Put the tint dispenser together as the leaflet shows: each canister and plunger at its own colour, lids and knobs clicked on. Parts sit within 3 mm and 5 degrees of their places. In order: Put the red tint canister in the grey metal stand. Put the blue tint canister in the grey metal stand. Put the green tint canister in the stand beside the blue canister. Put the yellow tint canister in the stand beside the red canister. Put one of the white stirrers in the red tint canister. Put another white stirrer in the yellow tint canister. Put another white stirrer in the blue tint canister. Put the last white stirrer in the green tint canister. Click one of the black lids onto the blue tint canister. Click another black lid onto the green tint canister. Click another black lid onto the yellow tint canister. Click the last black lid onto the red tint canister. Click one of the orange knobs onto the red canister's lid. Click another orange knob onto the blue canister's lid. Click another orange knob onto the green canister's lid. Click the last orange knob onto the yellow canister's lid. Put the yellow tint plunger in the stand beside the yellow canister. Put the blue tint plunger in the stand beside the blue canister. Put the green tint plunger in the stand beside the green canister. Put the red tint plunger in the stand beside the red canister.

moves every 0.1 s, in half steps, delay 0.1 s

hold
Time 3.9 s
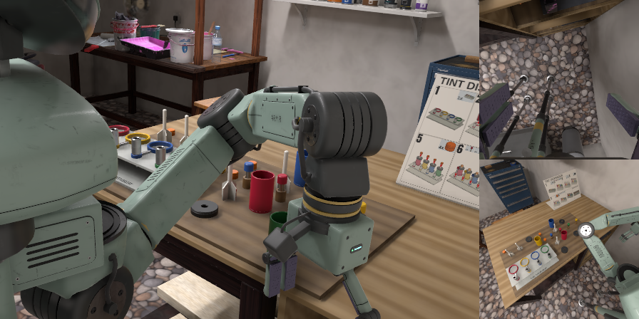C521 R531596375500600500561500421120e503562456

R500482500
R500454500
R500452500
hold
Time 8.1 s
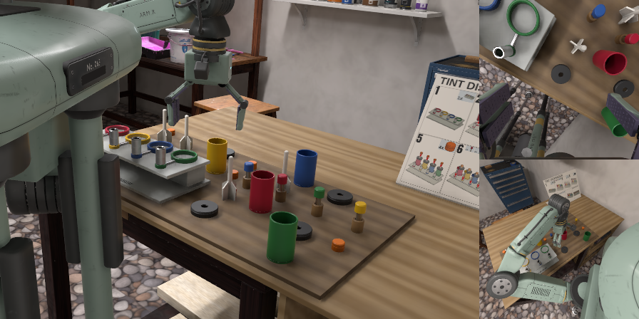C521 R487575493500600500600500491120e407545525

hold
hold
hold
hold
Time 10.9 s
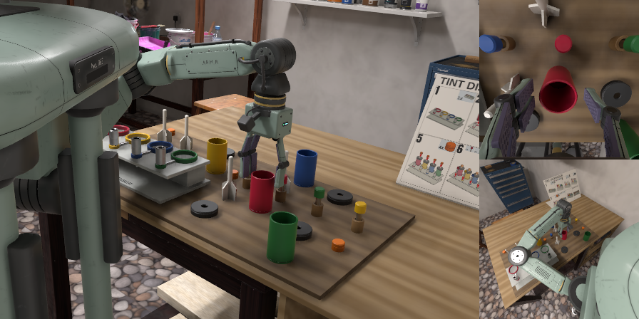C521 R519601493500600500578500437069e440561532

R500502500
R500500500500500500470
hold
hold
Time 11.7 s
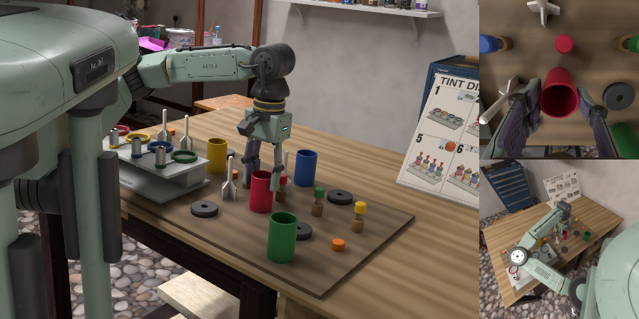C521 R519602493500600500578500437048e440562532

R500482500
R500464500
R500436500e501462485
R500414500
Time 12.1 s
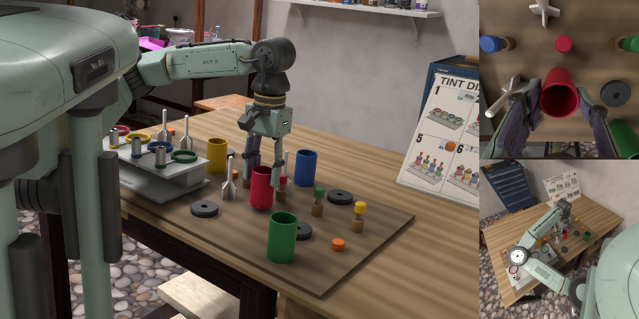C521 R519597493500600500578500437048e441557530

R498402500
R491404506
R471418520
R448436536
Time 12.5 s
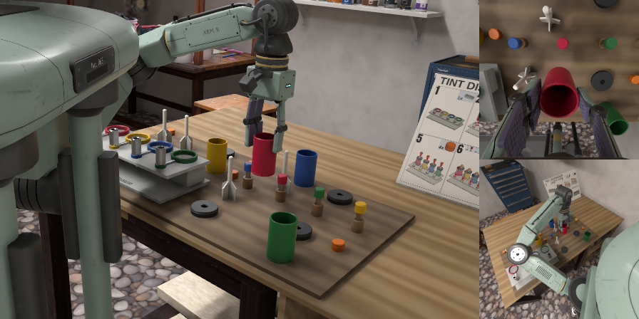C521 R518576494500600500578500437048e440549526

R429460552e432494509
R420480558e421506513
R416492559e413510513
R414498561e407506506
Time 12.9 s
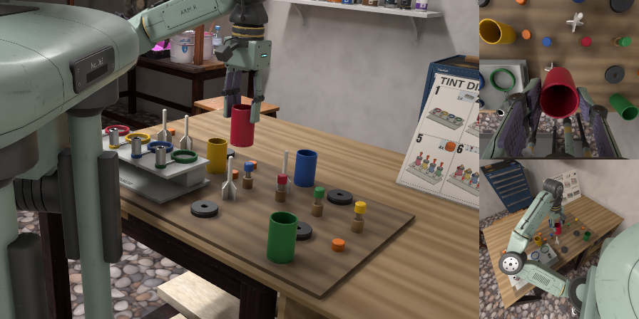C521 R502568505501600500578499437048e423550529

R414502561e404504496
R418506559e407506491
R418508559e408508487
R414510559e409508481
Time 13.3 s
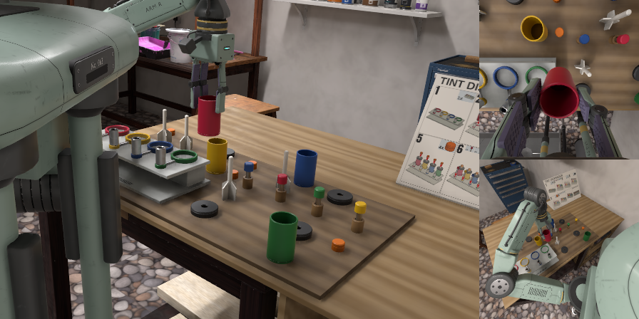C521 R484569518500600500578499437048e402551527

R416512559e414508476
R416512561e417508473
R418512559e425510472
R416514559e429510469
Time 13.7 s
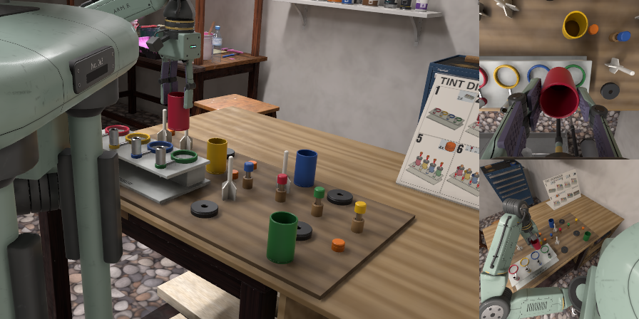C521 R466571531500600500578499437048e384553522

R416514559e434508466
R416514559e434492454
R418514559e440474442
R418514559e451488455
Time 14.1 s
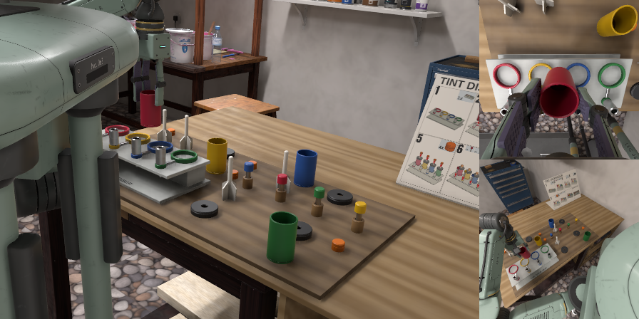C521 R447575544500600499578499437048e370552512

R421514554e463512475
R430514550e469508477
R444512539e479490474
R459508528e486490480
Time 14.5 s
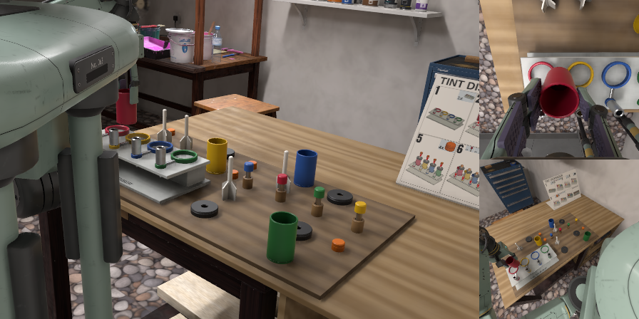C521 R431578555500600499578499437048e363553506

R479504516
R495500505
hold
hold
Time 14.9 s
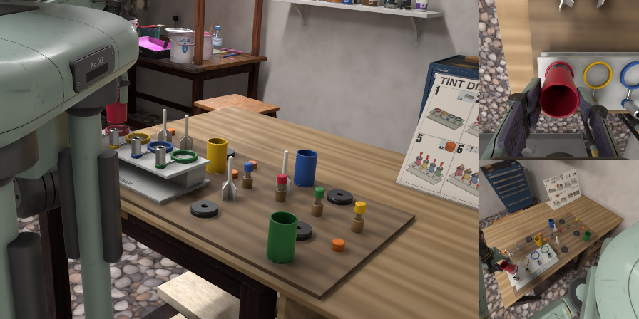C521 R427579558500600500578500437048e363552506

R500500500
hold
R500508500
R500524500
R500534500
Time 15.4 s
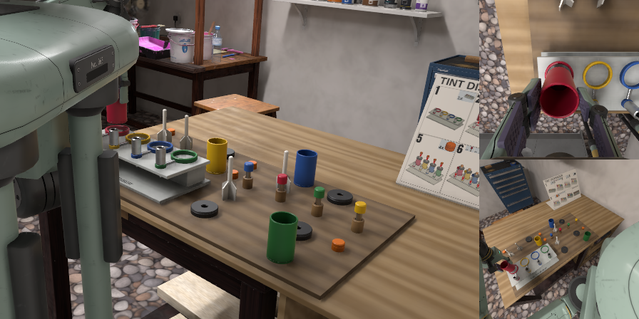C521 R427580558500600500578500437048e362554506

R500532498
R500524498
R500514500
R500508500
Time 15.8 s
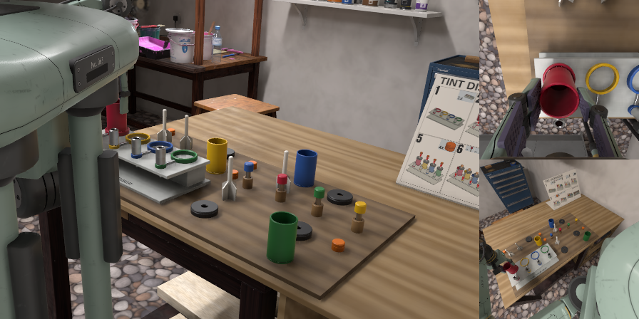C521 R427586558500600500578500437048e360557506

R500504500
hold
hold
R500502500500500500510
hold
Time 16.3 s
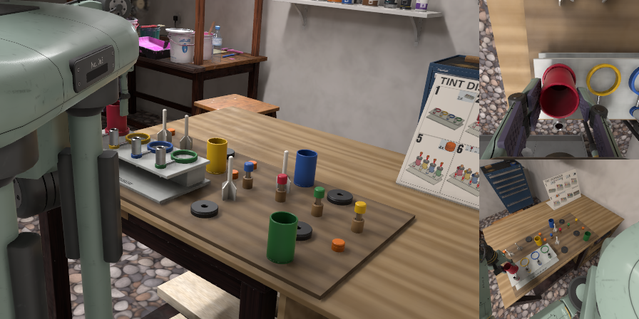C521 R427587558500600500578500437048e360557506

hold
hold
R500488500
R500472500e507480497
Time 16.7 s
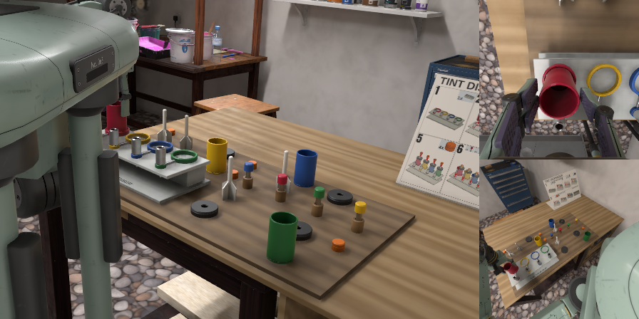C521 R427587558500600500578500437058e360557506

R508458498
R518452497
R541458490
R570474484e543470520
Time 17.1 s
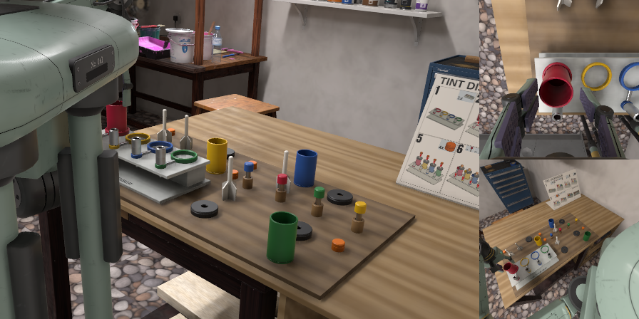C521 R429578557500600500578500437058e365551507

R594490478500500500512e552472527
R603500476e559476531
R605504476e561480531
R605508476e567482532
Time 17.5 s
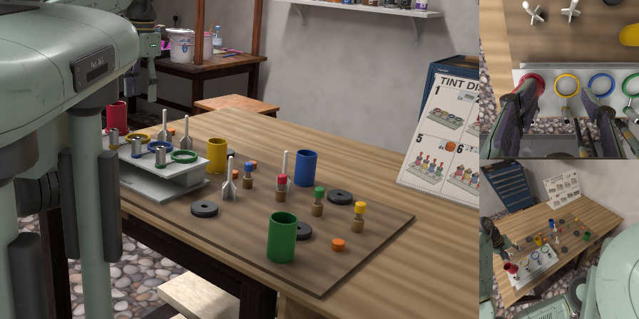C521 R450576553500600500578500437068e377545513

R605510476e568492534
R605512476e576512546
R605514476e578516544
R603516476e579504532
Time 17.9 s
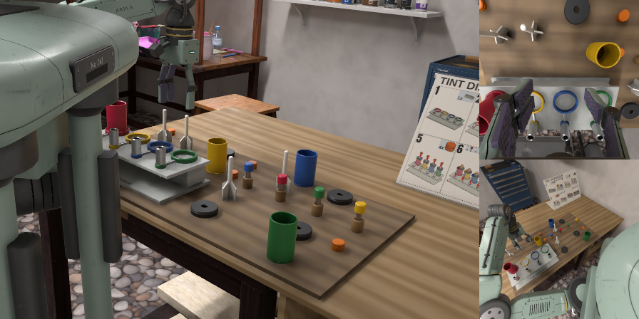C521 R473578547500600500578500437070e394546522

R603516476e581494521
R607516475e587500520
R603516476e591522527
R605518476e596526522
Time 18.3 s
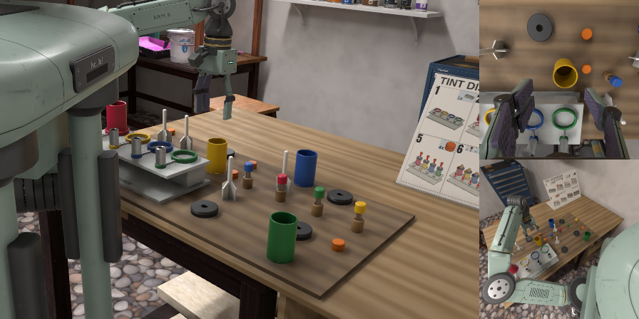C521 R495582542499600500578500437070e413547527

R605518476e596514510
R603518476e593506498
R605518476e596506492
R603518476e595510488
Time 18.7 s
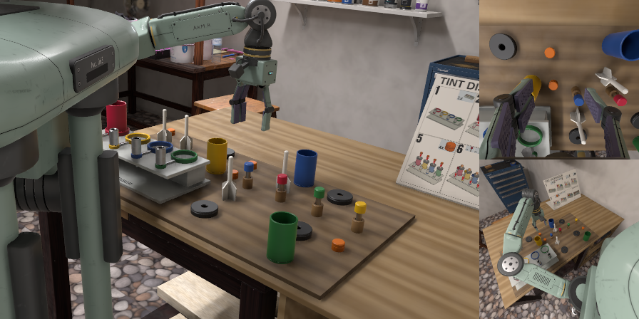C521 R518586537499600499578500437070e435550528

R599518477e594510482
R597518477e593512476
R584514482e581512474
R561510488
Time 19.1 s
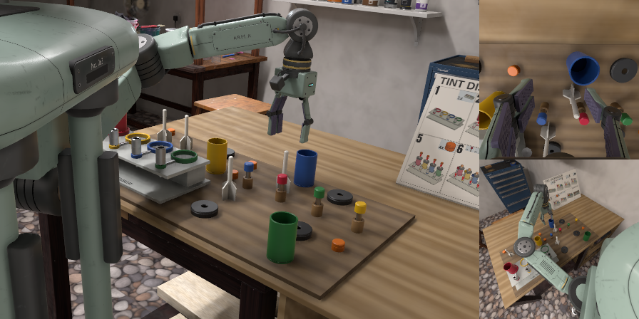C521 R540589531499600499578500437070e456552523

R537506493
hold
hold
R498500502
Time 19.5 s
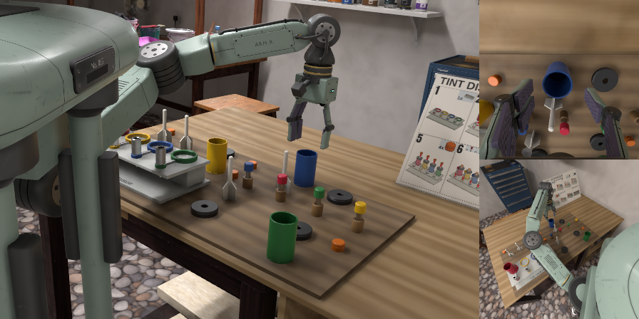C521 R547591530500600500578500437070e460553521

hold
R500508502
R499520504
R499536504
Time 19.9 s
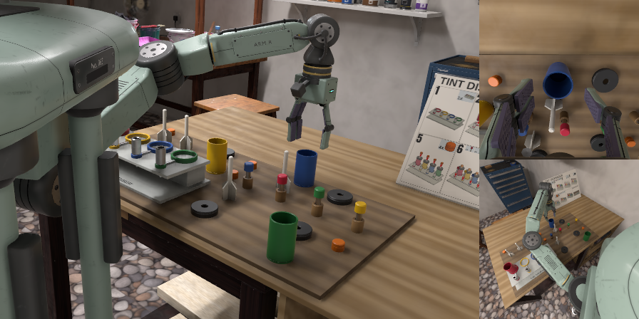C521 R547592530500600500578500437070e460554522

R498548502
R500544500
R500532500e495508507
R500518500
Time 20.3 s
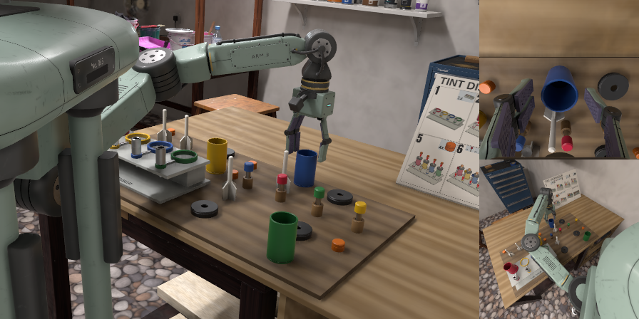C521 R547601531500600500578500437070e458558524

hold
hold
R500500500500500500469
hold
